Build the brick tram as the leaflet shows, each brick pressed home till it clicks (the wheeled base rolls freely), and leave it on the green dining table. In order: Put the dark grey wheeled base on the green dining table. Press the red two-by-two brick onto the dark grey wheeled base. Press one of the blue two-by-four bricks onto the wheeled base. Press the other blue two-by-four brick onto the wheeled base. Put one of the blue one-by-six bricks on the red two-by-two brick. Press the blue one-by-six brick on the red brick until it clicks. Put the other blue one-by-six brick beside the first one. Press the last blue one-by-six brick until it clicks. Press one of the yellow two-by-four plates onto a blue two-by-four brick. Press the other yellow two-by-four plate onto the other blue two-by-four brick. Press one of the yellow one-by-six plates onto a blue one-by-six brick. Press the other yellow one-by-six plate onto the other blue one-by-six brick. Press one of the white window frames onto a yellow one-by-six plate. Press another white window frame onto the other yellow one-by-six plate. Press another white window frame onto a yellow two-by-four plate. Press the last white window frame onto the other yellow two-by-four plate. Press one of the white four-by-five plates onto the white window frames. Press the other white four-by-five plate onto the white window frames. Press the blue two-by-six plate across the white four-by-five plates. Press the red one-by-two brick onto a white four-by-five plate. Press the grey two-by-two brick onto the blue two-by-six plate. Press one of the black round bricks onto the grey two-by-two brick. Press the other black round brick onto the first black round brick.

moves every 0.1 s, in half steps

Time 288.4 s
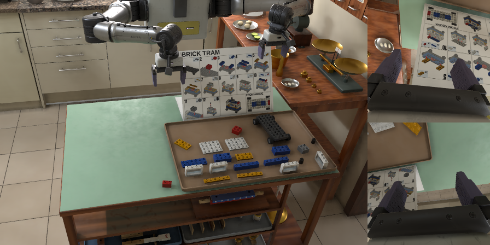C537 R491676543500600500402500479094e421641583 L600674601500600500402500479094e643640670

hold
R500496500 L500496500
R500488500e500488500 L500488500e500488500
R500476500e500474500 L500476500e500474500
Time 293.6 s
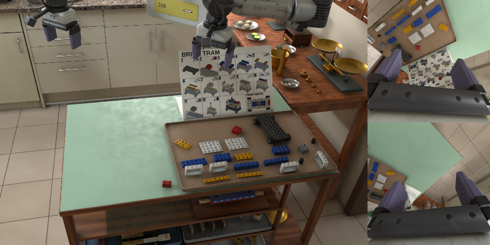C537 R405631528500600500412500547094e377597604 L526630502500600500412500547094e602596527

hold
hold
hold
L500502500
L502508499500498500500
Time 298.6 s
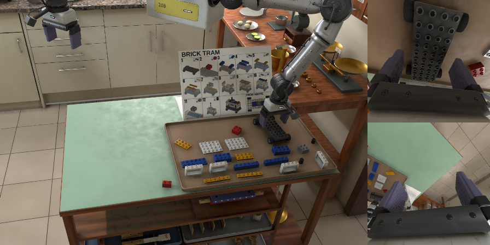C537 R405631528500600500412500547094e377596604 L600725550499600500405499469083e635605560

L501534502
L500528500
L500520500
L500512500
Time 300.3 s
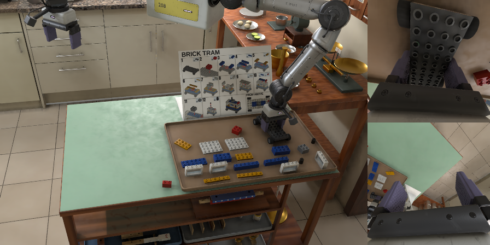C537 R405631528500600500412500547094e377596604 L600731550499600500405500469063e635611559

L499480498
L493460498500502500500
L470450487500512500500
L440452477500524500500
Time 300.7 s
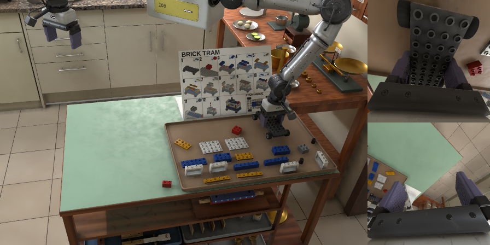C537 R406631528500600500412500547094e377596604 L596723548500600500403500475063e635606560

L414466469500532500500
L404482465500536500500
L400494463500536500500
L398496461500536500500
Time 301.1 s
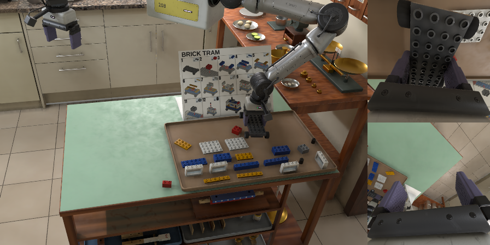C537 R406631528500600500412500547094e377596604 L576719541500600501400500500063e634615557

L397498462500536500500
L400498463500538500500
L400498463500538500500
L398496461500536500500
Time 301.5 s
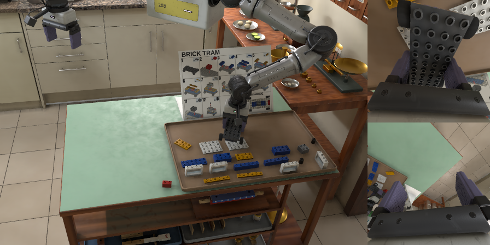C537 R406631528500600500412500547094e377596604 L554719533500600501404500528063e627635552

L397498462500536500500
L398498461498536501500e429570458
L400498463498536501500e422558456
L400496463500536500500
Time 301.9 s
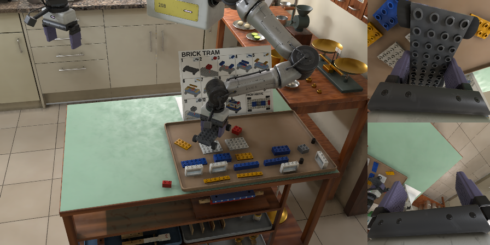C537 R406631528500600500412500547094e377596604 L532718525500600501415500553063e612650543

L397496462500536500500
L398498464500536500500
L400498463500536500500
L400496463500536500500
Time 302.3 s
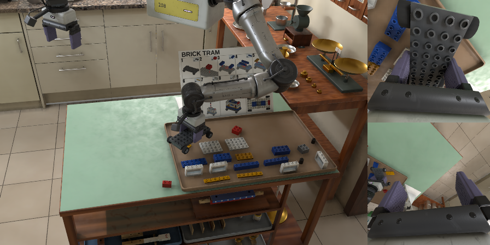C537 R405631528500600500412500547094e377596604 L511718517501600501432500574063e592659535

L400496463498536501500
L400496463498536501500
L400498463500536500500
L398500461500536500500
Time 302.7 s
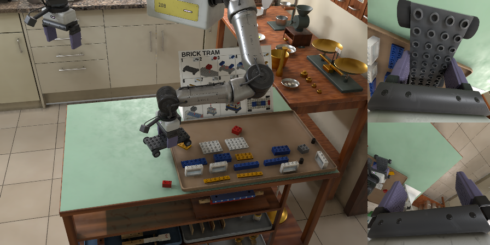C537 R405631528500600500412500547094e377596604 L489717509501600501454499589063e570662529

L401510461498536501500
L406522465498536501500
L428542474500530500500
L452556483500520500500
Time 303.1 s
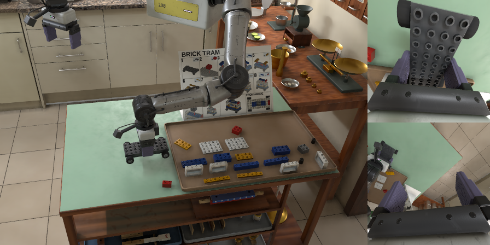C537 R405631528500600500412500547094e377596604 L471724502501600501477499597063e549663527

L478556491498510501500
L496546498
L503530500
L503516500
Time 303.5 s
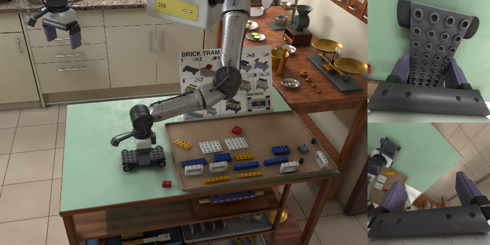C537 R406631528500600500412500547094e377596604 L470732501501600501480500598063e543666530

hold
hold
hold
L500500500
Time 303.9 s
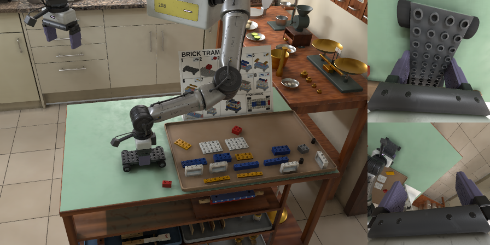C537 R405631528500600500412500547094e377596604 L470732501501600501480499598063e543666530

hold
L500500500500500500511
hold
hold
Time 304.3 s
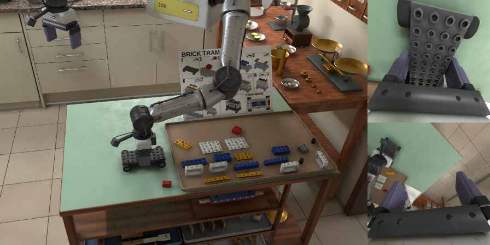C537 R405631528500600500412500547094e377596604 L470732501500600501480499598073e543666530

hold
L500494500
L503474500
L515458506500496500500e528482484
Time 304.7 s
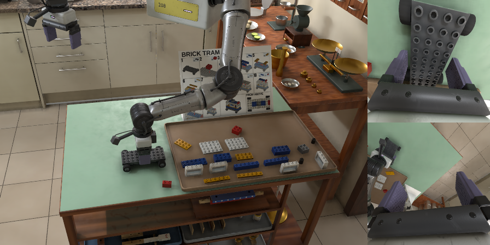C537 R405631528500600500412500547094e377596604 L470729502500600501479500598074e544665529

L543454520500488500500
L572462533500482500500
L592478543502478499500
L599490549502478499500
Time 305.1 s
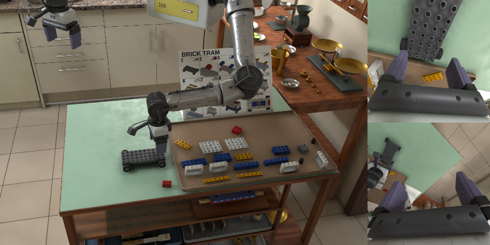C537 R406631528500600500412500547094e377596604 L486722509501600501466500594074e561663528

L599496549500478500500
L600498550500476500500
L603498551502476499500
L600496550502476499500
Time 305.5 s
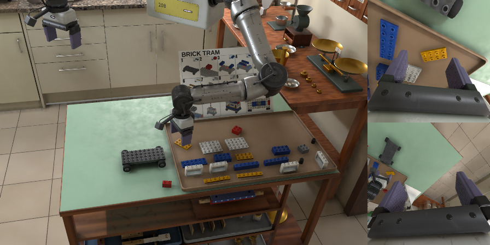C537 R405631528500600500412500547094e377596604 L507721520501600500451500587074e583662533

L599498549500476500500
L599498549500478500500e594464532
L602498549500478500500
L600498547500476500500
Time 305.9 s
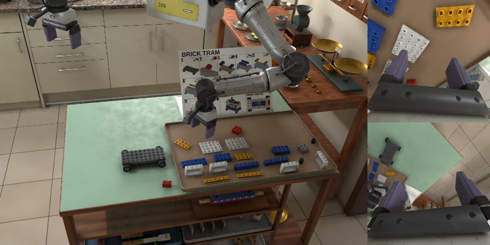C537 R405631528500600500412500547094e377596604 L528721530500600500437500577074e604655540

L599498549502476499500
L599496549502478499500
L599496549500478500500
L596498548500478500500
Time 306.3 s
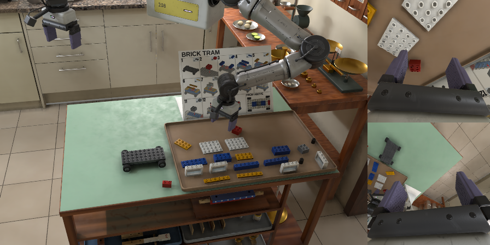C537 R405631528500600500412500547094e377596604 L549720540500600500424500565074e621642549

L588500544500480500500
L572502536500484500500
L550510523502488499500
L530514513502492499500
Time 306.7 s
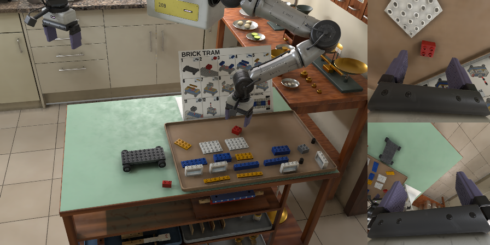C537 R406631528500600500412500547094e377596604 L563721547501600500418500557074e630630554

L512510506
L504504502500500500500
hold
hold
L499508498500500500474
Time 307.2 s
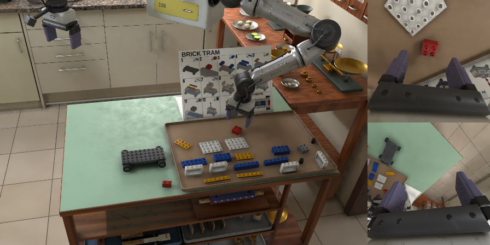C537 R405631528500600500412500547094e377596604 L564722547501600500417500556074e630629555

L499516498
L498518501500502500500
L498518501
L498520501500502500500
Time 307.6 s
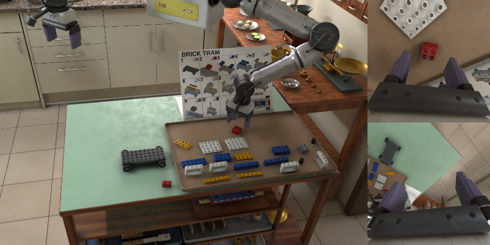C537 R405631528500600500412500547094e377596604 L563726547501600500418500557061e629632555

L499520498
L500518500
L500518500
L500518500
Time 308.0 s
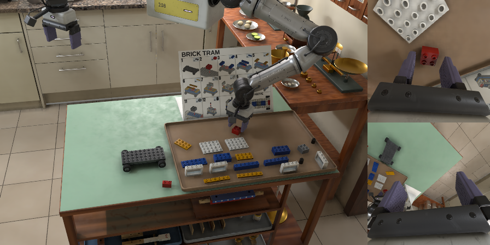C537 R405631528500600500412500547094e377596604 L563730547501600500418500557048e629635555

L500518500
L500516500
L500512500
L500508500
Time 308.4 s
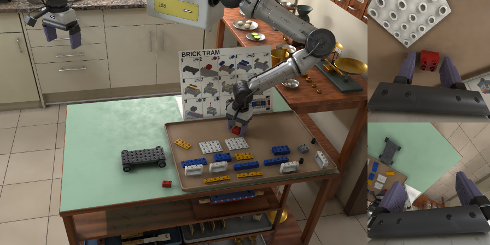C537 R405631528500600500412500547094e377596604 L563733547501600500418500557048e628637555

L500506500
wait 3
L500500500500500500460
L500500500500500500460
L500500500500500500460
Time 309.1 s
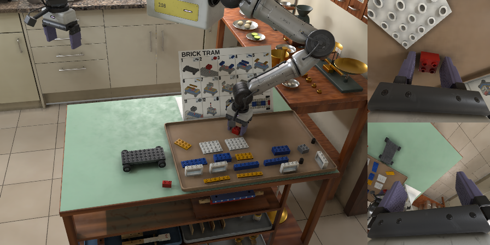C537 R405631528500600500412500547094e377596604 L563734547501600500418500557048e628638555

hold
L500500500500500500460
L500500500500500500465
hold
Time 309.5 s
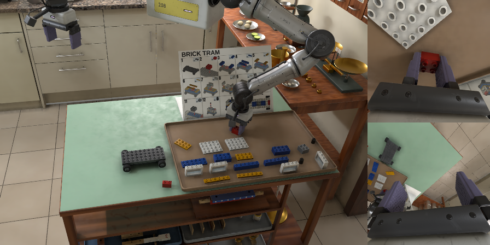C537 R405631528500600500412500547094e377596604 L563734547501600500418500557030e628638555

hold
L499488498
L498468497
L480456490500506500500
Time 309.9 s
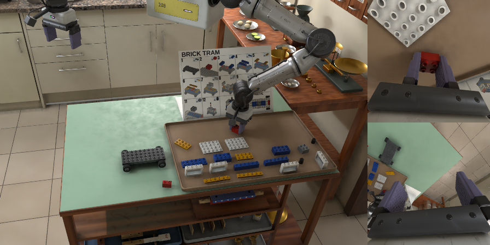C537 R405631528500600500412500547094e377596604 L563731547501600500418500557030e628636555

L449454476500512500500
L421464461500518500500
L406478455500522500500e447556462
L401490451500524500500
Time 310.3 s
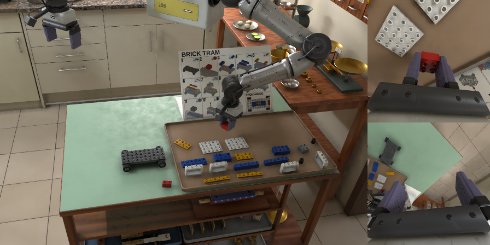C537 R405631528500600500412500547094e377596604 L549723540501600500426500567030e622642550

L400494450500524500500
L398496451500522500500
L398496451498522501500
L401496451498522501500
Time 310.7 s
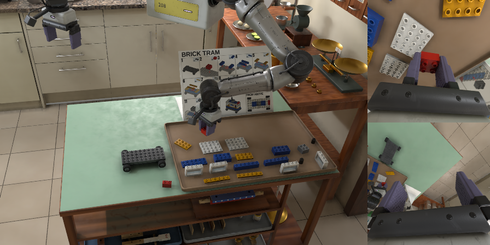C537 R405631528500600500412500547094e377596604 L527722530501600500438500579030e605655541

L401496451500522500500
L398496451500522500500
L398494451500524500500
L401494451500522500500
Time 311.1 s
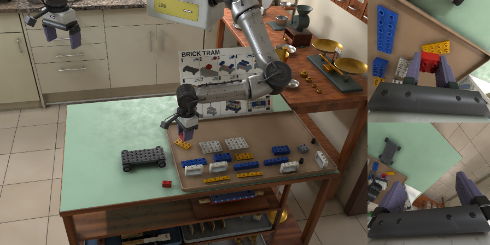C537 R405631528500600500412500547094e377596604 L506721519501600501453500588030e585662533

L401496451498522501500
L401496451498524501500
L401496451499524498500e394492475
L405496453499522498500
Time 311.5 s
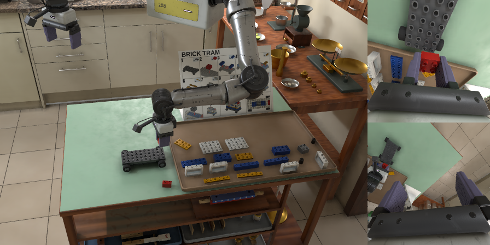C537 R405631528500600500412500547094e377596604 L485721509501600501468500595030e563663528

L413498457498518501500
L433508467498514501500
L460520480498510501500
L481526492
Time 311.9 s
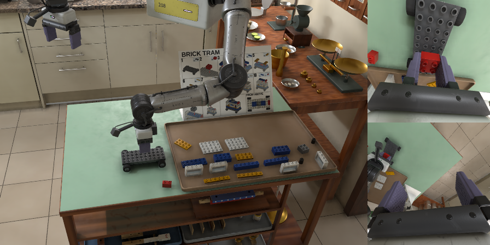C537 R405631528500600500412500547094e377596604 L470722502501600500479500598030e546662527

L495520496
L500514500
L502508499500500500500
hold
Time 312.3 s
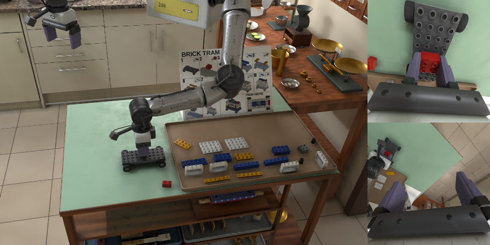C537 R405631528500600500412500547094e377596604 L469725501501600500480501598030e545663528

hold
hold
L500502500
L501506502
hold
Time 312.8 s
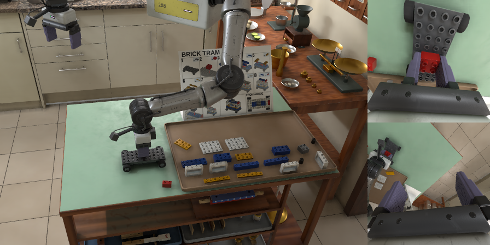C537 R405631528500600500412500547094e377596604 L469726502501600500480500598030e545663528

L500504500
L500504500
L501506502
L501504502
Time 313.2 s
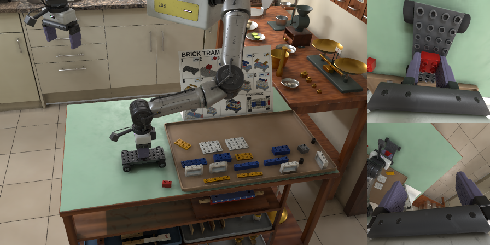C537 R405631528500600500412500547094e377596604 L469727501501600500480501598030e545663528

hold
hold
L502508503
L504512505
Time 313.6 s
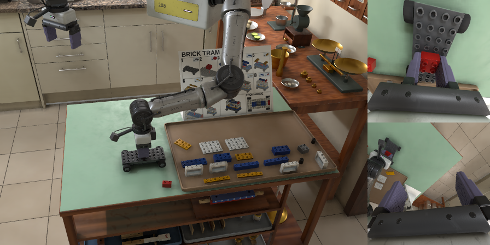C537 R405631528500600500412500547094e377596604 L469727501501600499480501598030e545663528

L505516506
L505518506
L505518506
hold
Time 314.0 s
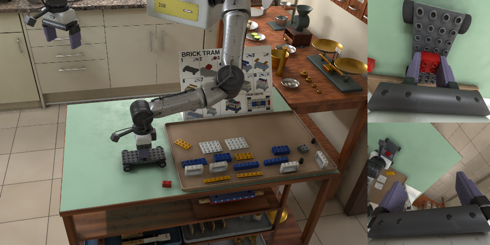C537 R405631528500600500412500547094e377596604 L470727502501600499480501598030e545664528

L501510504
L500506503
L498504501
L498502501
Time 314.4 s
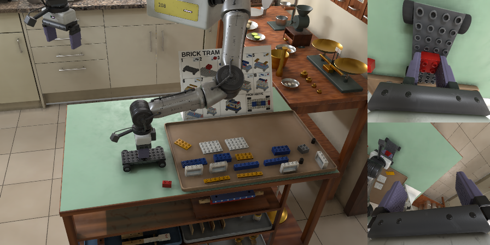C537 R405631528500600500412500547094e377596604 L469727501501600499480501598030e545664528

L500500500
hold
hold
hold
L500500500500500500517
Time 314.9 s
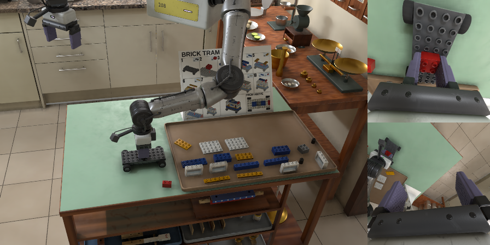C537 R405631528500600500412500547094e377596604 L470727501501600500480501598030e545664528

hold
hold
hold
hold
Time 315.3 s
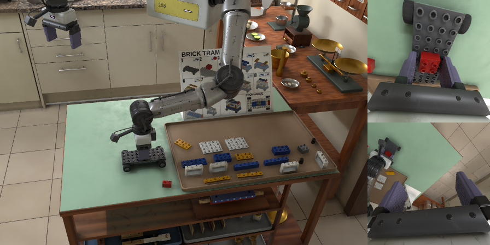C537 R405631528500600500412500547094e377596604 L470727501501600500480501598047e545664528

hold
L500498500
L501482502
L507464500
L534456499
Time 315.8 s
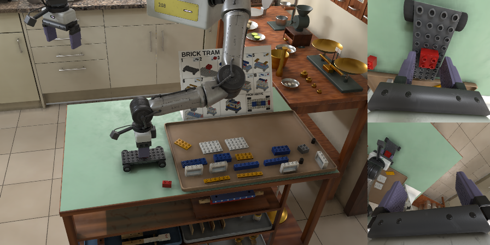C537 R405631528500600500412500547094e377596604 L470723502501600499480501598047e546663527

L564462502
L590478503
L599492506503502500500
L604500505e600482503
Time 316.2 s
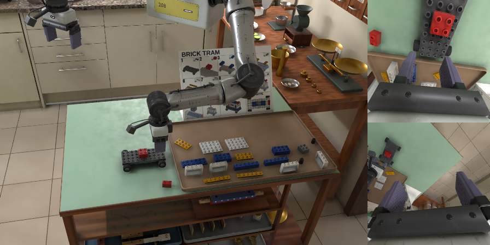C537 R405631528500600500412500547094e377596604 L487718502500600500480500598047e564660526

L605502504500502500500
L604502502
L604502505
L604504505502502499500
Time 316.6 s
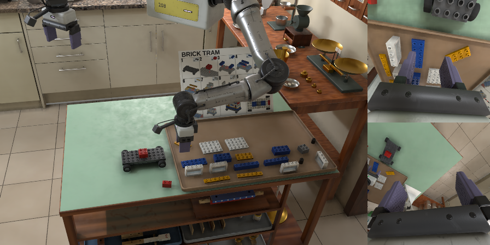C537 R405631528500600500412500547094e377596604 L509718503500600499481501598047e585656529

L605504504
L604502502
L600502503
L591504505500502500500
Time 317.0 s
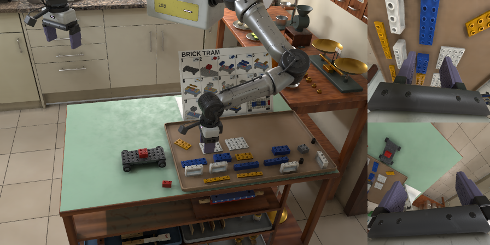C537 R406631528500600500412500547094e377596604 L531719504501600500482500598047e602649535

L580506503
L556512501
L533516500
L514514502
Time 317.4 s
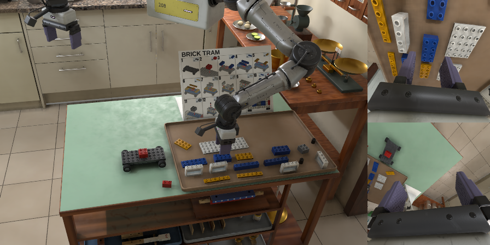C537 R406631528500600500412500547094e377596604 L544721504500600500483500599047e611645539

hold
hold
hold
L500514500501498502500
